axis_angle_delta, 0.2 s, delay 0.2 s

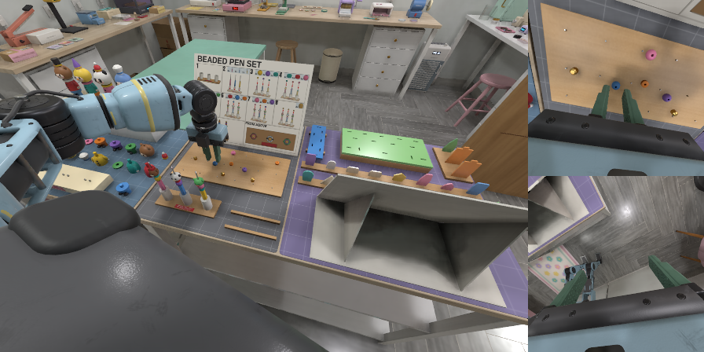R 389 -467 352, 0 0 -100, 0 -100 0, 110. L 543 440 40, -1 0 -100, 27 -96 -1, 24. Base. Head 30 48. Camera 184 39 514, 58 33 -74, 50 -87 0

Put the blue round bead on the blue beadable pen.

right position: 0.0 0.0 0.0
left position: 0.1 0.1 -1.0; rotation: 0.32 -0.95 0.04 0.2
base: 0.0 0.0 0.0
head: -0.1 0.0
